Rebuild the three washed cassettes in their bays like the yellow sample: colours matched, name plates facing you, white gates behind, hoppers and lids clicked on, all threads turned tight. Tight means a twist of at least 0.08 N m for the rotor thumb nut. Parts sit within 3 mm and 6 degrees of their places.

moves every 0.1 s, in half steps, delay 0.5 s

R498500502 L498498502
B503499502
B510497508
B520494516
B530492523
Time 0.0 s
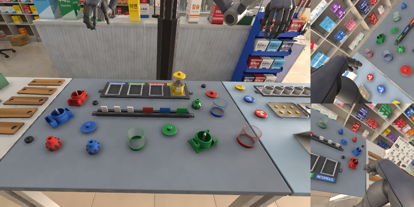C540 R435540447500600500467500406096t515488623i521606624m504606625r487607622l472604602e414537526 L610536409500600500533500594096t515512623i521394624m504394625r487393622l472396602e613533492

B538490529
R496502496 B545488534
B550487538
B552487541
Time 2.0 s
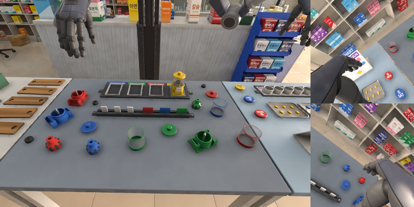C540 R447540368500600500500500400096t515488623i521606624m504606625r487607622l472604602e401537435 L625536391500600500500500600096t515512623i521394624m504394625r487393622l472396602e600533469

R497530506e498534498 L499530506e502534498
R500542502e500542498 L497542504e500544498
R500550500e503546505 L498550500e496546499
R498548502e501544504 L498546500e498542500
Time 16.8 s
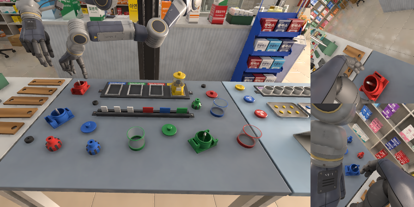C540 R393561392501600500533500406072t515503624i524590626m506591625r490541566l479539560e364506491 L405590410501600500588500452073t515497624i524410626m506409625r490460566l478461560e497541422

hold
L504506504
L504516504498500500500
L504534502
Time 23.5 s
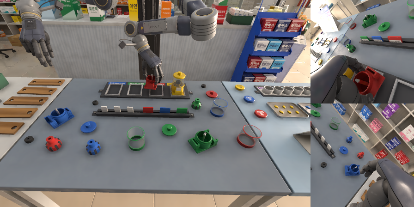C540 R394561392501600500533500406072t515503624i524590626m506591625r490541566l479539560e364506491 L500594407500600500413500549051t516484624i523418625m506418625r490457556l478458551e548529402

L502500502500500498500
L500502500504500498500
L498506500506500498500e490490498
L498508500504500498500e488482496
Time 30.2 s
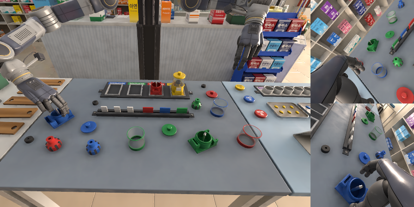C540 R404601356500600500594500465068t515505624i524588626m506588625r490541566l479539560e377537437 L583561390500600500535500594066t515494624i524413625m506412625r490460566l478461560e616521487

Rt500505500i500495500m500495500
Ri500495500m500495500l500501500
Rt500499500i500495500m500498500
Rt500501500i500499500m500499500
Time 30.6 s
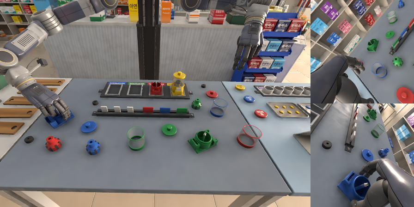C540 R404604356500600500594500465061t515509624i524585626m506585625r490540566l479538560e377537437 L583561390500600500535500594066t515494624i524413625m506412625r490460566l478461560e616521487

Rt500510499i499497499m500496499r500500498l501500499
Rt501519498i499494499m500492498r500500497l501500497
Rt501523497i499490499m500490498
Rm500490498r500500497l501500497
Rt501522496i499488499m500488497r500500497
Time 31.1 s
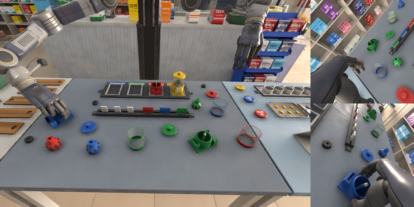C540 R404604356500600500593500465054t515511624i524580626m506581626r490540566l478539560e377537437 L583561390500600500535500594066t515494624i524413625m506412625r490460566l478461560e616521487

Rl501500498
Rt502522496r500500497l500500498
hold
R502496504r500501497l500500498
R506484508500510500500
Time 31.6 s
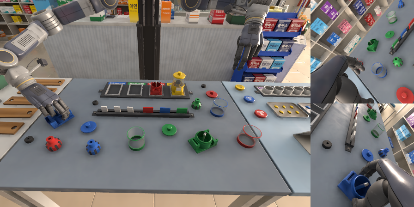C540 R404604356500600500593500465051t515515624i524580625m506580625r490540563l479539556e377537437 L583561390500600500535500594066t515494624i524413625m506412625r490460566l478461560e616521487

R512472516500522500500r500501498l500501498
R524472532500542500500e462484560
R534480544500560500500r500501498e458478576
R538484548500562500500e464466570
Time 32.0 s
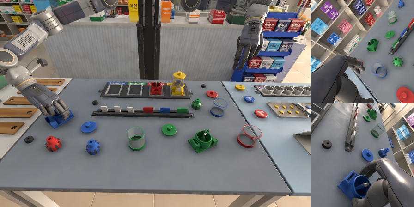C540 R404604356500600500593500465050t515514624i524580625m506580625r490540559l479539554e377537437 L583561390500600500535500594066t515494624i524413625m506412625r490460566l478461560e616521487

R538486544500560498500r500501499l500501499e474454548
R536490540500554498500e482446528
R534492538500550498500e488458520
R530494536500548498500e494476512
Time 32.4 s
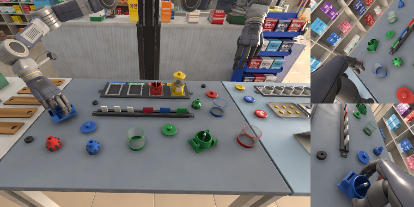C540 R409599362499600500578501438050t515514624i524580625m506580625r490541557l478540552e369534449 L583561390500600500535500594066t515494624i524413625m506412625r490460566l478461560e616521487

R530494536500548498500e498506512
R532494538502552500500
R534492540500558500500
R536492542500564500500
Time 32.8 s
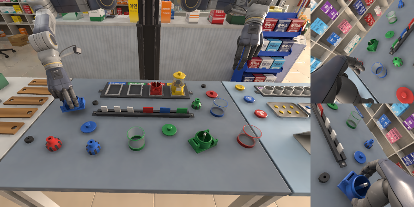C540 R416597371499600500546500411050t515514624i524580625m506580625r490542556l478541551e365524458 L584561390500600500535500594066t515494624i524413625m506412625r490460566l478461560e617521487

R538492544500568500500
R540494546500570500500e540568446
R540496550500570502500e550564430
R540496550500570502500e564568424
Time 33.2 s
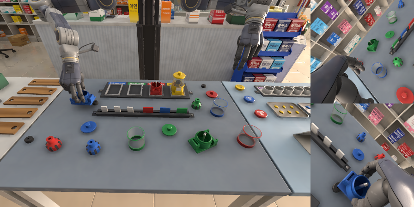C540 R424596379500600501509501400050t515514624i524580625m506580625r490542556l478541551e365530460 L583561390500600500535500594066t515494624i524413625m506412625r490460566l478461560e617521487

R538498548502568500500e576568430
R534502544504558500500e566534428
R530504538504548502500e540452400
R526502534502544502500e538390378
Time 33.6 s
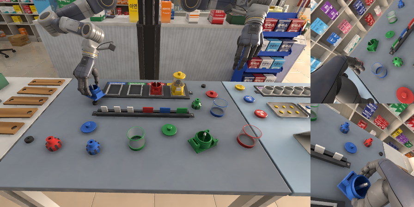C540 R432594389501600499457500410050t515514624i524580625m506580625r490542556l478541551e373546451 L584561390500600500535500594066t515494624i524413625m506412625r490460566l478461560e617521487

R528502536502552502500e556384382
R532504542502562502500e574412402
R526512536502550500500e562450440
R516520522502528500500e538480470
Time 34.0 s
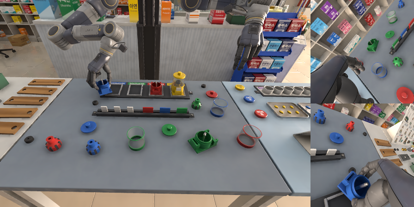C540 R440594399501600499422501437050t515514624i524580625m506580625r490542556l478541551e386550433 L584561390500600500535500594066t515494624i524413625m506412625r490460566l478461560e617521487

R506516512504514500500e522492486
hold
hold
hold
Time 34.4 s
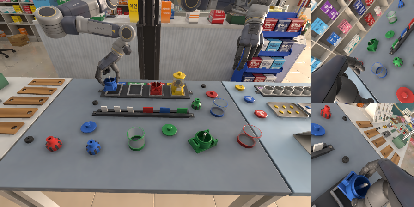C540 R447596406500600499404500471050t515514624i524580625m506580625r490542556l478541551e399531413 L584561390500600500535500594066t515494624i524413625m506412625r490460566l478461560e616521487

R498502500500498500500
R498504500e504484494
R498506500500498500500e508480492
R500508500e506488494
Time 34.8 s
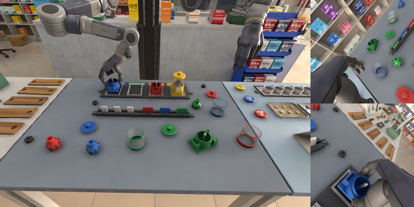C540 R448598408500600500403500477050t515514624i524580625m506580625r490542556l478541551e401530412 L584561390500600500535500594066t515494624i524413625m506412625r490460566l478461560e616521487

R500510502e506494496
R498512502
R498510502
R498508502
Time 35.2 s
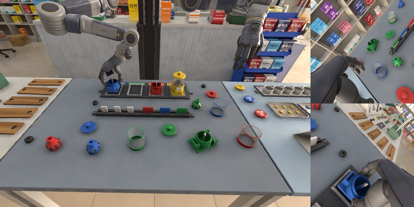C540 R448599407500600500403500476050t515514624i524580625m506580625r490542556l478541551e402528411 L584561390500600500535500594066t515494624i524413625m506412625r490460566l478461560e616521487

R498504502
hold
hold
Re498512504
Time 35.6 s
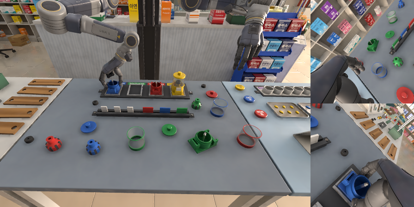C540 R448601407500600500403500476050t515514624i524580625m506580625r490542556l478541551e403528410 L584561390500600500535500594066t515494624i524413625m506412625r490460566l478461560e616521487

Re494522508
Re492534514
Rt501515498i499492499m500492499e492534514 L494500496t500503500i500497500m500497500
Rt500503500i500498500m500498500 L482508480500498500500
Rt500499500i500501500m500501500e504488494 L470514460500494500500
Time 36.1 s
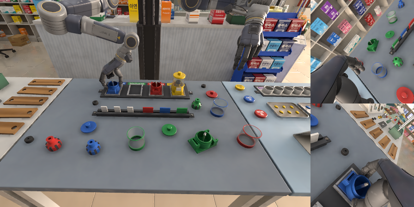C540 R448602407500600500403500476050t515514624i524580625m506580625r490542556l478541551e402529411 L584561390500600500535500594066t515494624i524413625m506412625r490460566l478461560e616521487

R500498500t500498500i500503500m500502500 L458522438500490500500
R500490500t500497500i500504500m500504500e504474490 L448530424500488500500
R498468502t500495500i500505500m500505500r500500501l500500501e506446484 L442532418498488500500
R490446502498494500500t500494500i500505500m500505500r500500503l500500503e494432490 L442530418498486500500
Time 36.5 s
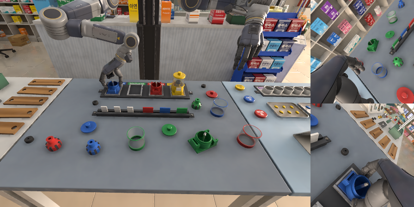C540 R448602407500600500403500476051t515514624i524580625m506580625r490542556l478541551e401535413 L583562389500600500534500594069t515495624i524411625m506411625r490460566l478461560e617521485

R470430494500474500500t500496500r500499503l500499503 L444530420498486500500
R446426488500454500500r500498507l501498505 L444532420498488498500
R428434482500440498500r500499505l501499503e402400580 L442532420498488498500e458508402
R420446482500432498500l500500503e392406616 L442534422500486500500e454508404
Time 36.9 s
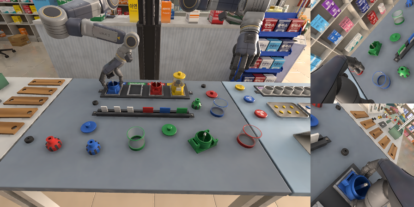C540 R448599407500600500403500476059t515510625i524584626m506584625r490542556l478541551e402527411 L572568371500600500526500596072t514497624i524410625m506410625r490460566l478461560e617521465

R422454482500432500500r500500502l500500502e388446650 L446534424498486500500e448516414
R428460484500436500500r500500502e400482674 L450534428498488500500e442518422
R430462484500438500500e430480682 L454534432498490500500e440516430
R432464484500440500500r500500501l501500501e458484678 L458534436498490500500
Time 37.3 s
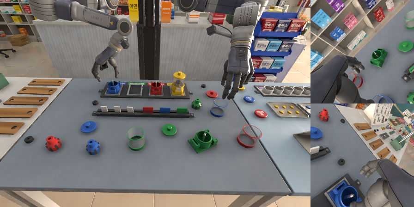C540 R440585405500600500412500452066t515506625i524588625m506587625r490540562l478540556e387508420 L561575355500600500518500598072t514497624i524410625m506410625r490460566l478461560e610522443

R436468484498442500500e484494654 L470532452498492500500
R438470484498446500500e498494624 L484528474498494500500
R440470484498448500500l500500501e506496594 L494526488
R444470484498450500500e506510564 L498516494
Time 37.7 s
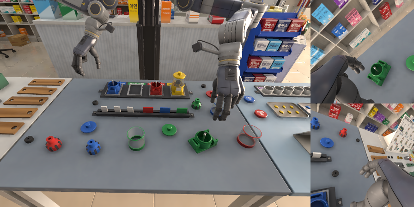C540 R423575400501600501446501416067t515506625i524588625m506587625r490541565l478540558e366499457 L549583338500600501509500600072t514497624i524410625m506410625r490460566l478461560e597525426

R446472486500452500500e502520540 L500506500500500500500
R448476486500454500500e498530520
R456480488498460500500e494542510
R466484492498466500500e494536498
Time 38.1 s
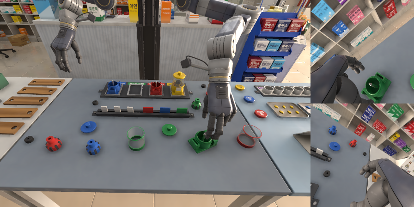C540 R409569397500600501486501401067t515506625i524588625m506588625r490540566l479540559e365497485 L543590329500600500503500600072t514497624i524410625m506410625r490460566l478461560e590529419

R482490498500480500500e496520494
L502498502
hold
hold
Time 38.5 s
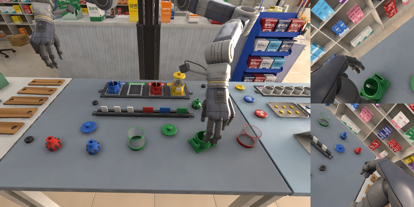C540 R397563393500600500521500402067t515506625i524588625m506588625r490540566l479539560e365504492 L543592328500600500503500600072t514497624i524410625m506410625r490460566l478461560e589529419

hold
hold
L502510502500498500500
L504522500500496500500
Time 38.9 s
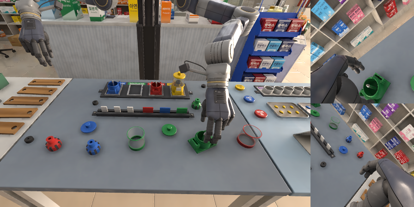C540 R393561392501600500533500406067t515506625i524588625m506588625r490540566l479539560e364506491 L543591328500600500503500600072t514497624i524410625m506410625r490460566l478461560e589529419

R502498502 L502540500
L502552502t501495500i500504500m500504500
L500546504i500505500m500505500
L502528502i500505500m500505500
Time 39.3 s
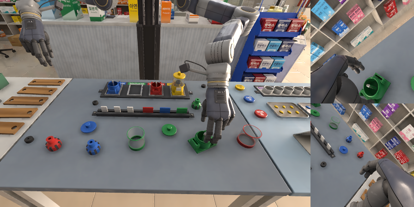C540 R393561392500600500533500406067t515506625i524588625m506588625r490540566l479539560e364506491 L543592328500600500503500600072t514497624i524410625m506410625r490460566l478461560e589530419

L500512502t500494500r500500499
Lt500499500i500501500r501500500
Lr500500501
Lt500497500i500504500m500504500r500500501
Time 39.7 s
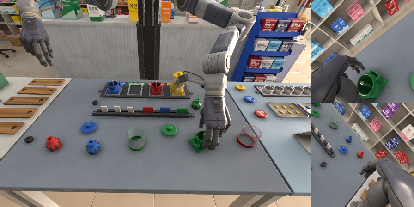C540 R393561392500600500533500406067t515506625i524588625m506588625r490540566l479539560e364506491 L544602328500600500502500600066t515493624i524413625m506413625r490460566l478461560e587535419

Lt500495500i500505500m500505500
Li500505500m500505500
Lt499500500i500505500m500502500
Lt500493500i500503500m500503499r500500499l501499499
Lt501484498i499506499m500507498r500500497l501499498
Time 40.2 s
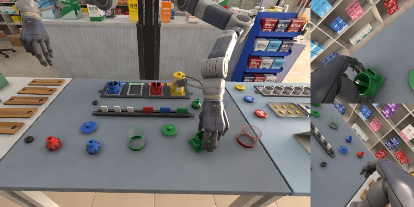C540 R393561392500600500533500406067t515506625i524588625m506588625r490540566l479539560e364506491 L543604328500600500502500600060t515490624i524415625m506415626r490460566l478461560e587536419

Lt502476497i499509499m500510498l501500497
Lt502478496r500500497l501500497
Lt502477496i499512499m500512498r500500497
Lr500500497l500500498
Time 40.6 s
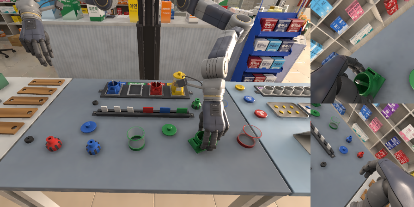C540 R393561392500600500533500406067t515506625i524588625m506588625r490540566l479539560e364506491 L543604328500600500502500600054t515489624i524420626m506419626r490460567l478461560e587536419

Lt501478496r500500497l500500498
L500494502e498490496
L498476506500498500500r500500497l500499498
L492454514500494500500
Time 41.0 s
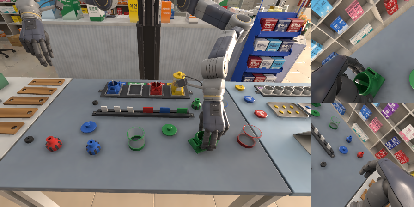C540 R393561392500600500533500406067t515506625i524588625m506588625r490540566l479539560e364506491 L543604328500600500502500600051t515486624i524420625m506419625r490460563l479461556e587536419

L474442534500486500500
L452440556500478500500r500499498l500499498
L440450570500472500500e496476490
L434462578500468500500e484480482
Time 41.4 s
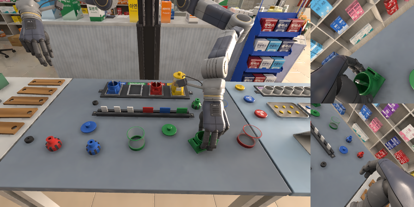C540 R393561392500600500533500406067t515506625i524588625m506588625r490540566l479539560e364506491 L543603328500600500501500600051t515486624i524420626m506420626r490460560l479461554e588534419

L432474580500466500500r499499499l500499499e470494476
L430480582502466500500e458500470
L430486584502466500500e446504466
L430490584500466500500r500498500e436506464
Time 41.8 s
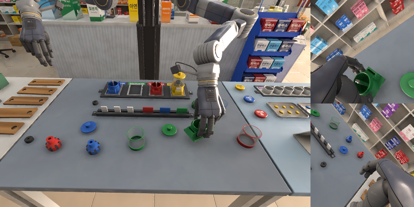C540 R393561392500600500533500406067t515506625i524588625m506588625r490540566l479539560e364506491 L536591337500600500488500599051t515486624i524420626m506420626r491460557l479459552e589529419

L428492584502466500500
L428496584502466500500
L428500584502466500500e410512470
L430502586502466500500e402484470
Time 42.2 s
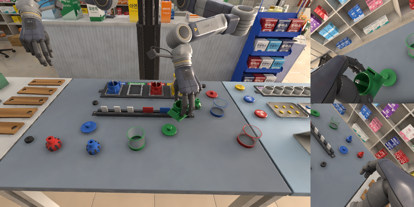C540 R393561392500600500533500406067t515506625i524588625m506588625r490540566l479539560e364506491 L521585354500600500464500593051t515486624i524420626m506420626r490459556l478458551e581528413

L430506584502466498500e396466472
L430510584502466498500e394464480
L432514584502466500500e392472492
L434518580500468500500e394478502
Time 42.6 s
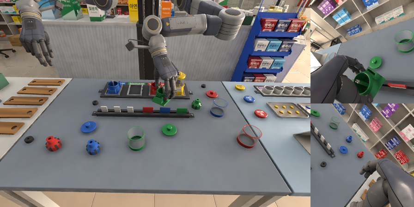C540 R393561392500600500533500406067t515506625i524588625m506588625r490540566l479539560e364506491 L505584372500600499441500581051t515486624i524420626m506420626r490457556l478458551e564531406

L436530576500470500500e398482510
L444540568502472502500e408484516
L464542544500482502500e438484514
L486538520500492500500e464492510
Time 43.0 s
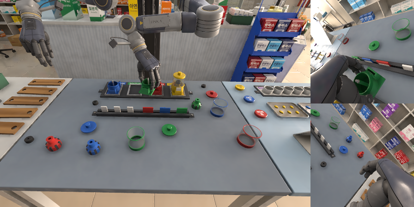C540 R393561392500600500533500406067t515506625i524588625m506588625r490540566l479539560e364506491 L489586391500600500422501562051t515486624i524420626m506420626r490457556l478458551e540525402

L498522508e488498504
Le496500502
L502500502
L502500502500500502500
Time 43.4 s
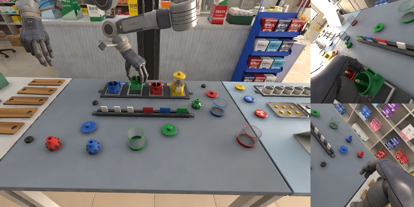C540 R393561392500600500533500406067t515506625i524588625m506588625r490540566l479539560e364506491 L475593406500600500410500544051t515486624i524420626m506420626r490457556l478458551e521521404

hold
hold
hold
hold
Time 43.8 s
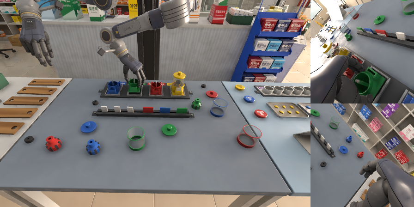C540 R393561392500600500533500406067t515506625i524588625m506588625r490540566l479539560e364505491 L474598407501600500409501542051t515486624i524420626m506420626r490457556l478458551e519521405

hold
L504498500
hold
L502498502
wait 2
L504500502
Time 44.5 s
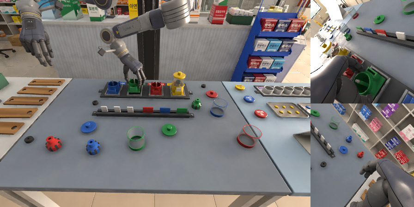C540 R393561392500600500533500406067t515506625i524588625m506588625r490540566l479539560e364505491 L474598407500600500409500542051t515486624i524420626m506420626r490457556l478458551e519521405

L504502502
L504506500
L502510500
L502512502
L502510504
L502510502
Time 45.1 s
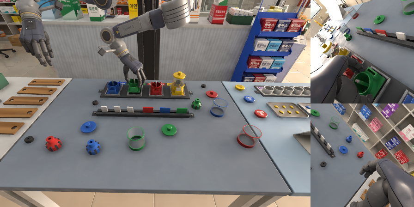C540 R393561392500600500533500406067t515506625i524588625m506588625r490540566l479539560e364505491 L475598407500600500409500542051t515486624i524420626m506420626r490457556l478458551e520521405

L502508502
L502504502
hold
hold
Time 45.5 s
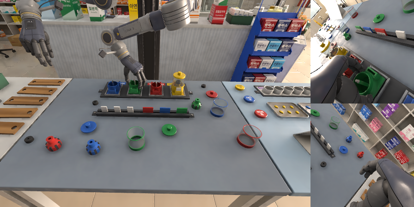C540 R393561392500600500533500406067t515506625i524588625m506588625r490540566l479539560e364505491 L475600407500600500409500542051t515486624i524420626m506420626r490457556l478458551e519523405

Lt501489499i499506499m500506499
L502498502t499500500i500501500m500501500
Lt500501500i500498500m500499500
L502494502t500502500i500497500m500497500
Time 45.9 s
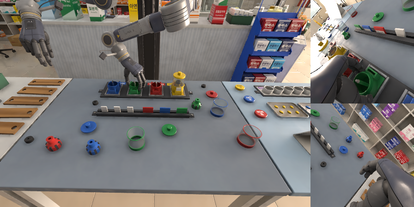C540 R393561392500600500533500406067t515506625i524588625m506588625r490540566l479539560e364505491 L475602407500600500409500542052t515487624i524420625m506419626r490457556l478458551e519523405

L502472502t500503500i500496500m500496500e496472498
L502454502t500507500i500494500m500493500r500501502l500501501e494454498
L502466502t500505500i500496500m500496500r500500504l501503503e502482498
Lr500501504l500501504e512528498
Lr500501503l500501503e514554500
L504498500t500497500i500502500m500503500r500502506l501501506e512550502
L520474494500510500500t500489500i500510500m500511500l501501505e524506494
